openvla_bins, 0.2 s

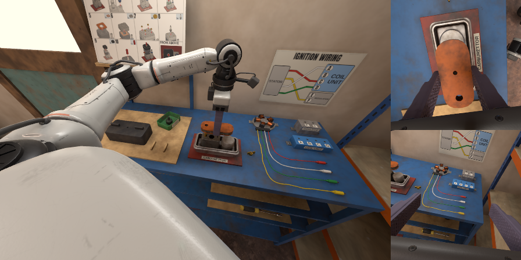R 398 114 77, 14 -22 97, 99 5 -13, 128. L 86 -13 535, 0 73 68, -19 67 -72, 56. Base. Head 42 43. Camera 493, 0 -73 -68

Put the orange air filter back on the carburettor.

128 128 128 128 128 128 255 128 132 132 128 128 128 99 128 128 128 128 128
